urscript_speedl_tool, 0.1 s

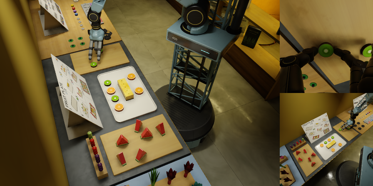R -288 1081 1374, 0 100 -2, -18 -2 -98, 42, tips 0 -35 176, 30 120 161, 0 31 178, -30 120 161. Base. Camera 1129, 0 75 66, 100 0 0

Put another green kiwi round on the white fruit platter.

speedl(in_tool([0.203, 0.128, -0.063, 0.00, 0.00, 0.00]), a=5)
rq_move(209)
set_thumb([0.000, 0.000, 0.000])
set_index([0.000, -0.012, 0.012])
set_middle([0.000, 0.000, 0.000])
set_ring([0.000, -0.012, 0.012])
set_base([0.000, 0.000, 0.00])
